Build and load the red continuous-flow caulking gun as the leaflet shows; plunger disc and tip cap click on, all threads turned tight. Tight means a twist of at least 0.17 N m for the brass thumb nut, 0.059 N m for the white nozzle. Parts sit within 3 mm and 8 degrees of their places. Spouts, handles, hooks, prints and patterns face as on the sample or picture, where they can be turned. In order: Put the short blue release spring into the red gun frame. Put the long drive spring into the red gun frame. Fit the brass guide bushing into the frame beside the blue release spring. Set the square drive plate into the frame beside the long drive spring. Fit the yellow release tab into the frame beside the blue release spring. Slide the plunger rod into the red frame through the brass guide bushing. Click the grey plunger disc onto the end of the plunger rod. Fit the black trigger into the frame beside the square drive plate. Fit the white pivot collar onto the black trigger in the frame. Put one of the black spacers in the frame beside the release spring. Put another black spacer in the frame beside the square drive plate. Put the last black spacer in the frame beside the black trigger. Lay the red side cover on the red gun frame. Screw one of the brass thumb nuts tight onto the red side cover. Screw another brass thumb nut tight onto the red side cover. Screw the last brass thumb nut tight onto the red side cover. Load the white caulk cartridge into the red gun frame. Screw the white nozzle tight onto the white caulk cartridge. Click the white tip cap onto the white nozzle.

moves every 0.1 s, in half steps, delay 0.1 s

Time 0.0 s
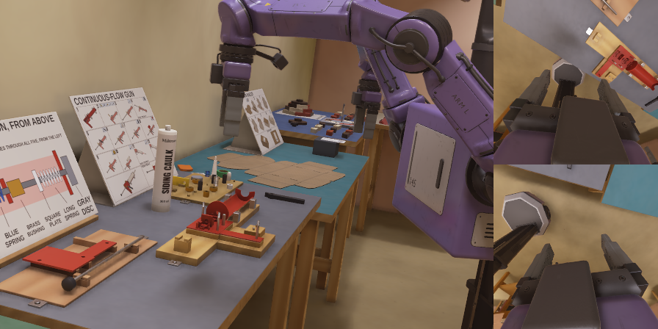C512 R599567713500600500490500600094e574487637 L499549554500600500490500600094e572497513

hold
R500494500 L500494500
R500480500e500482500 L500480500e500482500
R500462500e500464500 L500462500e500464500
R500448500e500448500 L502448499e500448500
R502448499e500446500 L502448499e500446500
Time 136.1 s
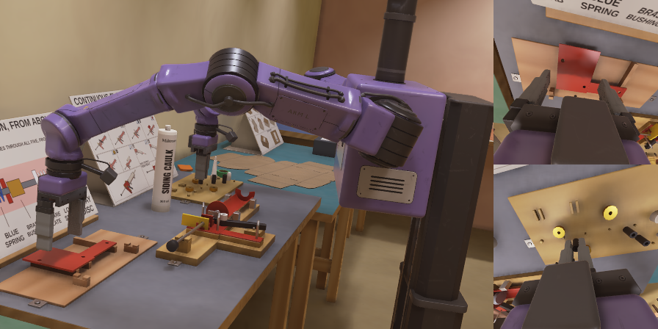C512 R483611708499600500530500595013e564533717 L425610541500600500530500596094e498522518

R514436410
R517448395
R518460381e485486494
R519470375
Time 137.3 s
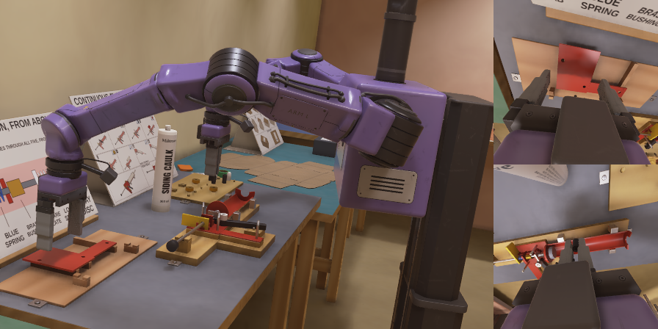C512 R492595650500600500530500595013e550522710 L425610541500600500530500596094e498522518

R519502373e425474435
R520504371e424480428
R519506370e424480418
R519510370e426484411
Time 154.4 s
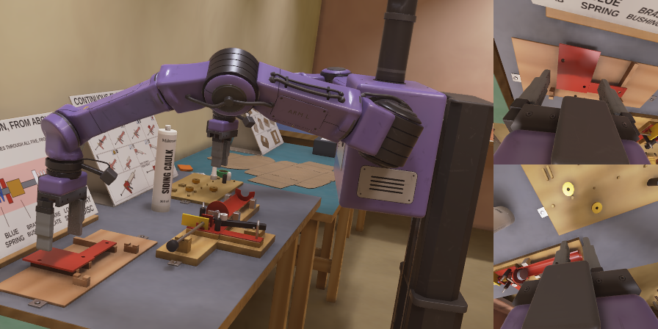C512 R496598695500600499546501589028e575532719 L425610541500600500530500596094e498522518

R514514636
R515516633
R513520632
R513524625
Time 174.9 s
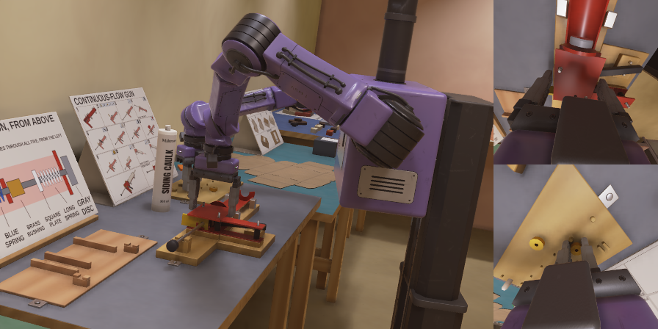C512 R477620703501600501421501439022e555540714 L495608612500600501595500470087e506507542

R503404469500486500500 L487434459
R510396455500478500500e515480506 L484432440
R513398437500472500500 L476442421e508470413
R515408420500468500500 L470454408e509478404
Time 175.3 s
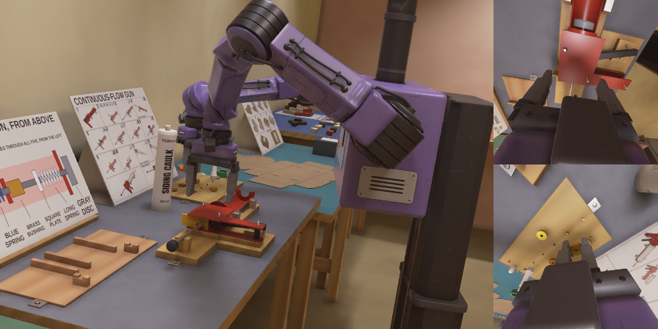C512 R477604697500600500426500433022e557536715 L493597605500600501596500471087e507501535

R516420403499468498500 L466466396e509486399
R517432392500466497500 L463472390
R518448384500466497500 L465480386
R518460381500466500500 L465484386
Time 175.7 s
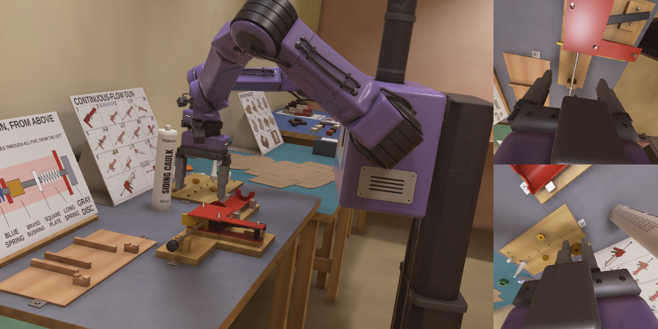C512 R479590681500600500440500420022e557532715 L487591588500600502596500470087e509498518

R520470380500468500500 L465488389e525506404
R521480378499468498500 L463490390e526514409
R522488376499468498500 L464494387
R522498376499468498500 L464498387
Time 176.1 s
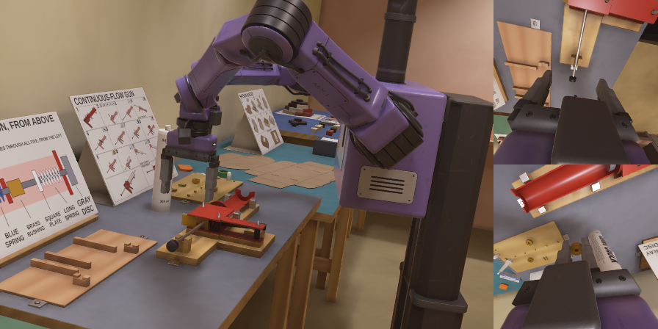C512 R483585661500600501457501410022e550528711 L481589569501600502595500470087e513498501

R520506374498468501500e442490462 L466500390
R522516376498466501500e437500456 L468504399
R520528380497466500500e434506448 L475506420
R520542387499468498500e434514446 L481508443
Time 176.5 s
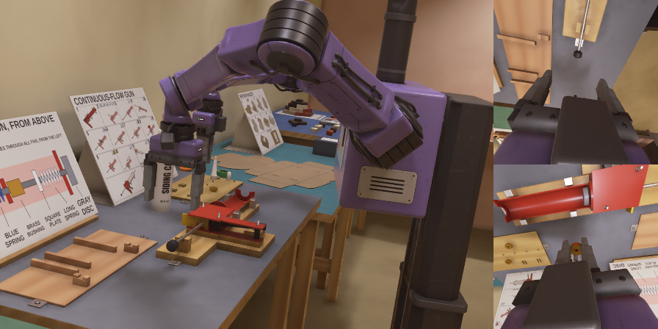C512 R486587639500600500476500403022e540526705 L475589550501600502596500470087e519501487

R516558401500470500500e440522446 L490504469
R515568418498474501500e450534456
R510564443498482501500
R506552466497490500500
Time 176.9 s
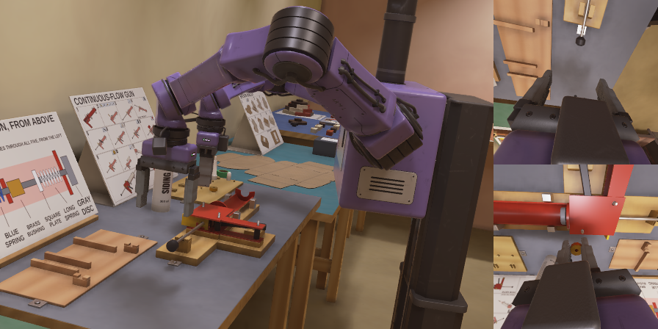C512 R489596622500600501493501400022e530529696 L473590544501600501595500470087e521504483

R501532486
hold
hold
R501500502
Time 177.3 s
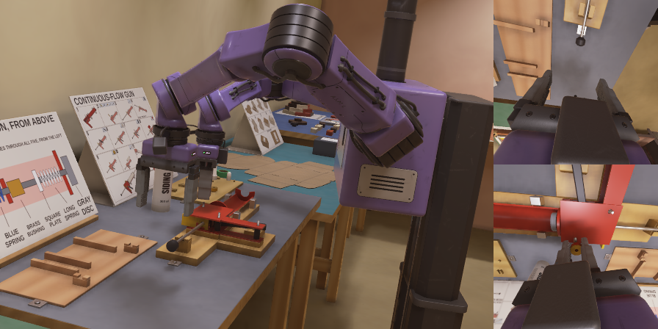C512 R489602619500600500496500400022e527533693 L473590545501600501596500470087e521503483

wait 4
L501498502
hold
hold
R503502500
R504504499
R507506499500500497500
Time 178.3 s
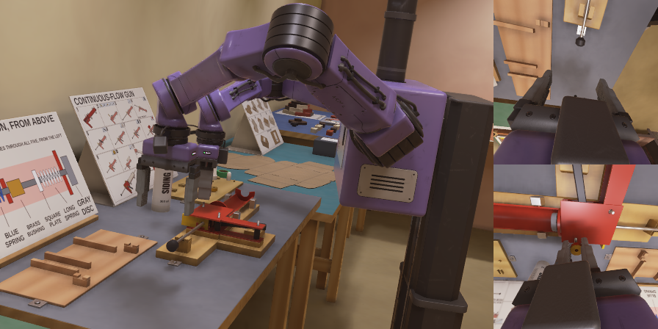C512 R489602619500600500496500400022e527533693 L473589545501600501596500470087e521503483

R510508500
R508510501
R506512501
R501512502
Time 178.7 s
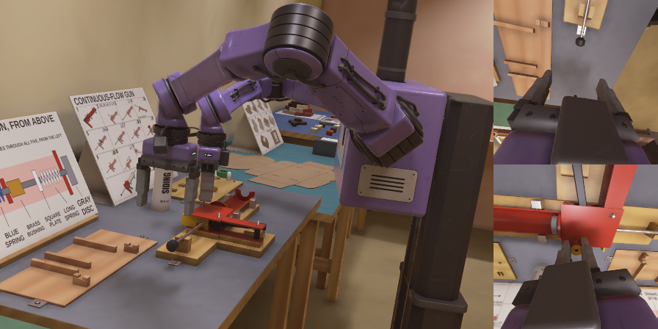C512 R491603619502600500496500400022e527533693 L473589545501600501596500470087e521503483

R500512500
R500510500
R500508500
hold
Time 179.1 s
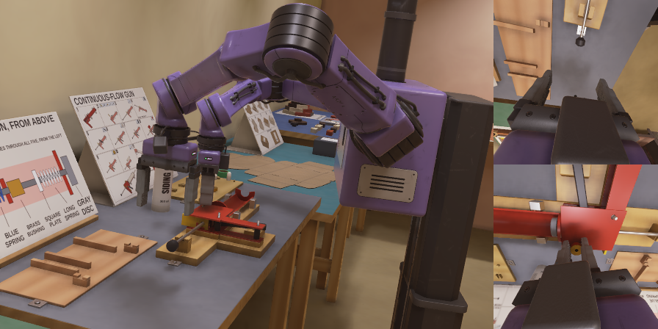C512 R491605619502600500496500400022e527534693 L473589545501600501596500470087e521503483

hold
hold
R499502498502532499500 L500500500
R499502496502566499500e495486491
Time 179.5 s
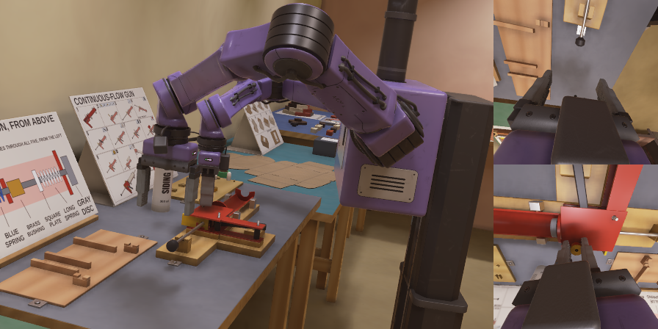C512 R491606619502600500495500400022e527534693 L473589545501600501596500470087e521503483

R498502494502592499500
R498502494503600500500e495480491
R496502495504600499500
R496502495504602499500e494476489
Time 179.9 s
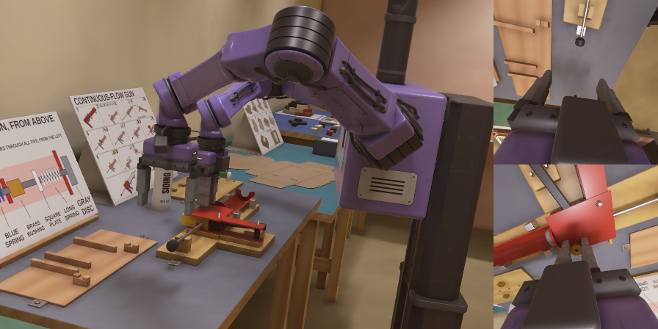C512 R491606619502600499447500415022e526531692 L473589545500600501596500470087e521504483

R495502497503600497500
R495502497504600499500e494476487
R495502497503600497500
R494502499503600500500e496474485
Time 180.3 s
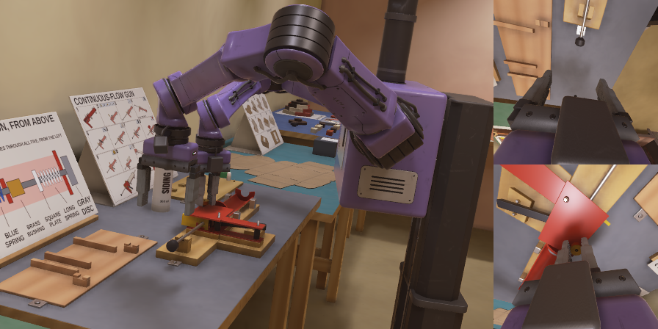C512 R490606618502600500409501459022e525527690 L473589545501600501596500470087e521503483

R494502499502602499500
R494502499503600500500e497476487
R494502499504600499500
R494500502504600499500e498476488
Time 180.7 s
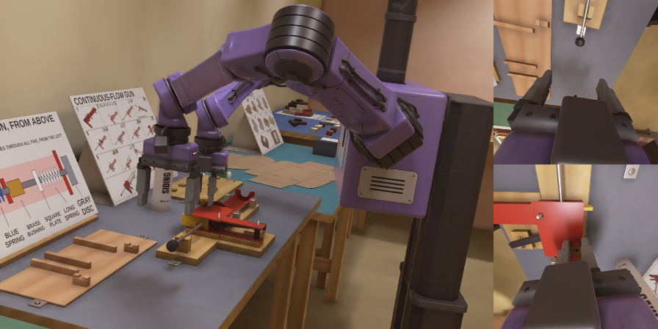C512 R489606618502600500402502518022e525522688 L473589545501600501596500470087e521503483

R494500502502600499500
R495500504503600500500
R495500504503600500500e500470484
R495500504503600500500
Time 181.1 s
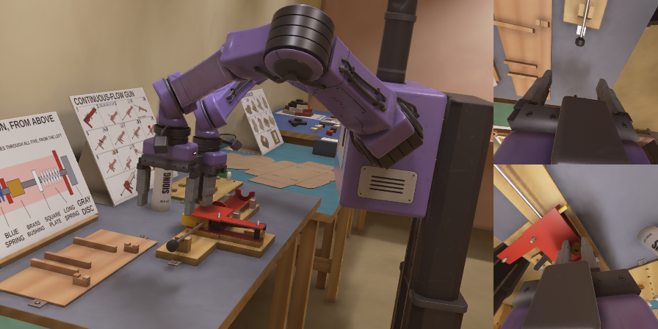C512 R488606618502600500429502570022e525518686 L473589545501600501596500470087e521503483

R497500505504600499500
R498500504504600499500e503470485
R498500504504600499500
R499500506504600499500
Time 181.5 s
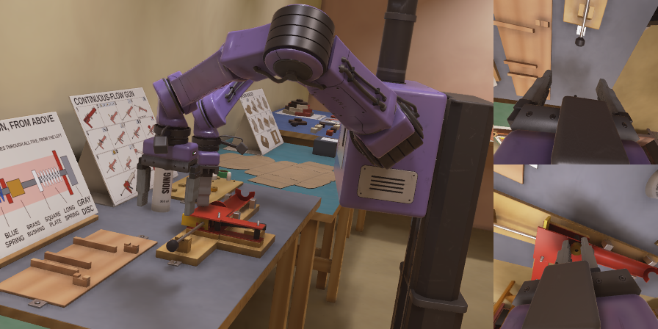C512 R488606619502600500480501598022e525513683 L473589545501600501596500470087e521503483

R501500504504600502500e505464478
R501500504504600502500
R501500504506600501500
R503500503504600499500e505464472
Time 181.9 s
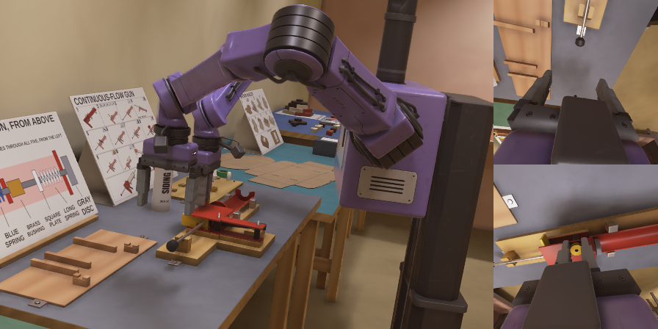C512 R488606620502600500538500592022e526507680 L473589545501600501596500470087e521503483

R503500503504600499500
R504500502504600499500
R504500502504600499500e507464465
R504500502504600499500
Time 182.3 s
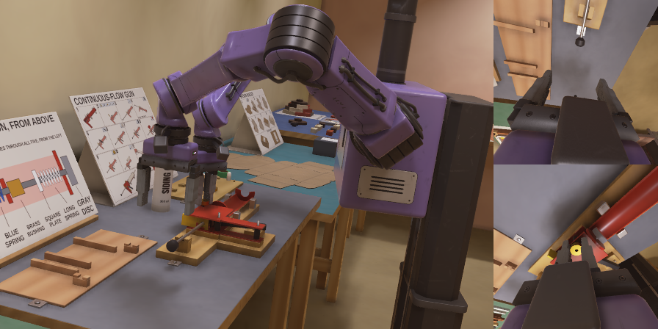C512 R489606621502600500583499555022e527501675 L473589545501600501596500470087e521503483

R506500501504600499500
R507500499504600499500e516446425
R506500498504600499500e521436397
R506500498504600499500e527438376
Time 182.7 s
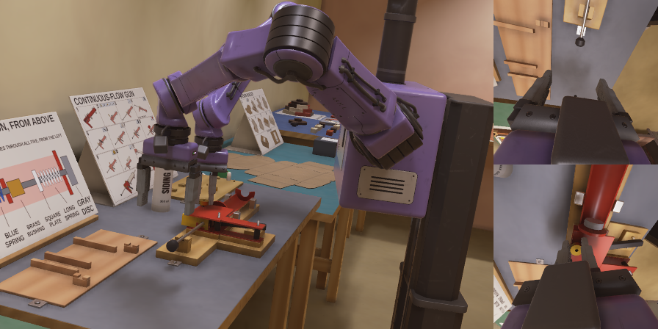C512 R489606621502600500600498499022e529494667 L473589545501600501596500470087e521503483

R506500498504600499500e530450371
R505500496503596500500e531464378
R503500497503568500500
hold
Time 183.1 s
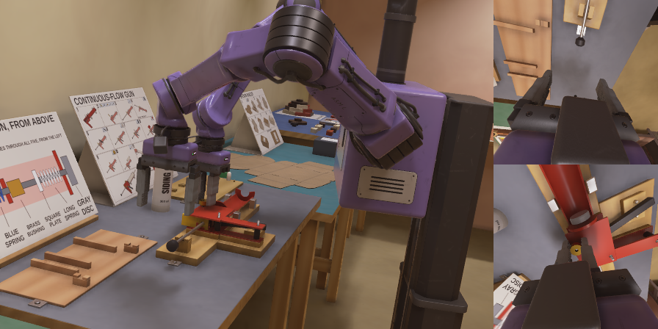C512 R490606621502600500583498444022e534485647 L473589545501600501596500470087e521503483

R499500498503510500500
hold
hold
R499500498500498500510
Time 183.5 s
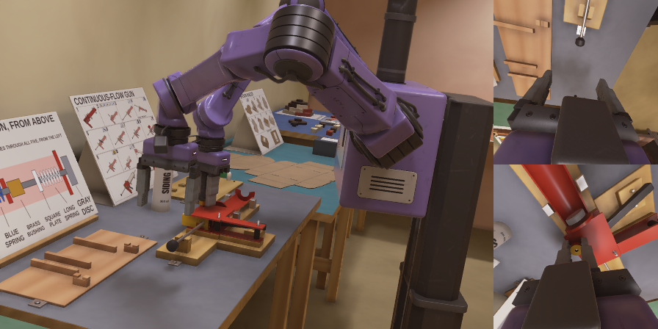C512 R490606621502600500577498436022e535484641 L473589545501600501596500470087e521503483

R499500498498498501507
R500500500500492500500e502498496
R501500502498456501500e502500499
R501500502498412501500
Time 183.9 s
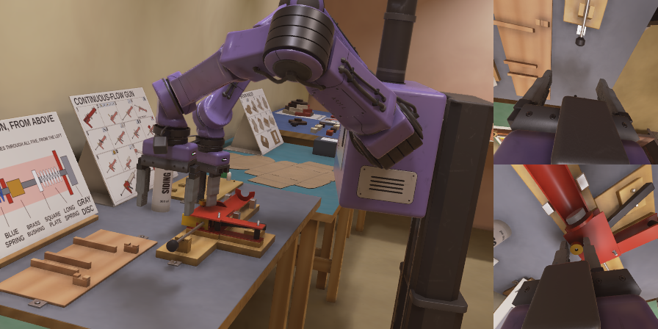C512 R490606620502600500578498438029e535484641 L473589545501600501596500470087e521503483

R500500500497380500500
R499500498497368500500
R499500498497366500500e481518568
R502500499497364500500
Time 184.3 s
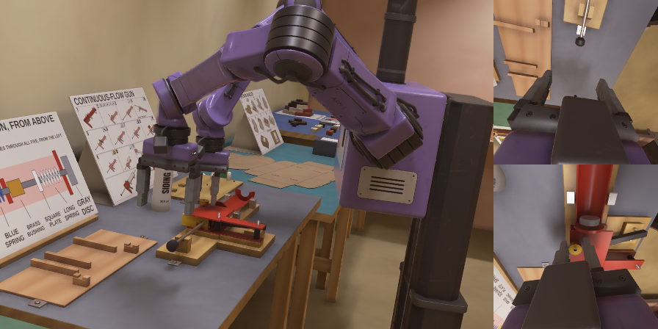C512 R490606620502600500600498501029e534485646 L473589545501600501596500470087e521503483

R502500499497364500500
R502500499497364500500e483532571
R504500499497366500500
R503500500497366500500e483540571
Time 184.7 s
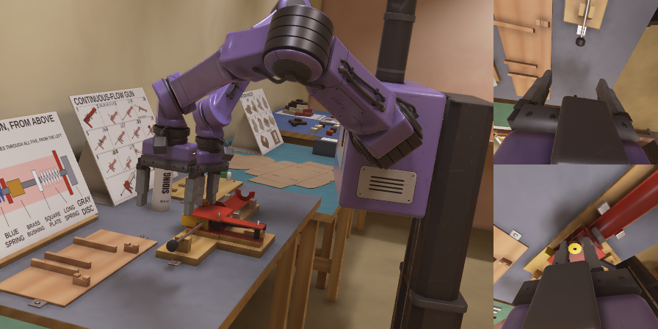C512 R490606620501600500569499573030e531488658 L473589545501600501596500470087e521503483

R503500500497366500500
R501500502497364500500e486546564
R500500500498364501500
R500500500498366501500e491550555
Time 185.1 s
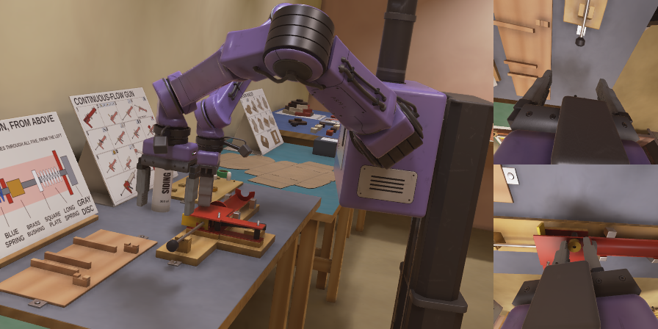C512 R490606620502600499496501600029e528495669 L473589545501600501596500470087e521503483

R500500500498366501500
R500500500498366501500e491552546
R499500498498364501500
R499500498500364500500e494548536
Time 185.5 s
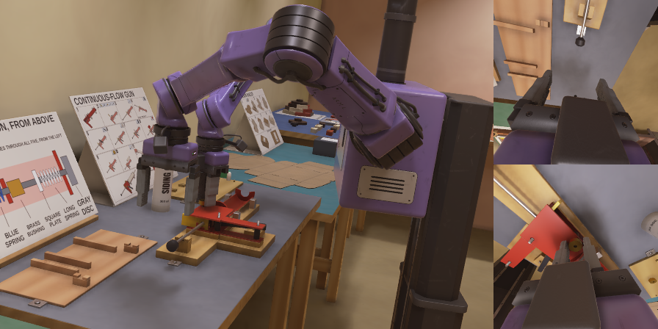C512 R490606620501600500425501566029e527503678 L473589545501600501596500470087e521503483

R499500498500366500500
R499500498500366500500
R500500500497366500500e499546530
R500500500497366500500
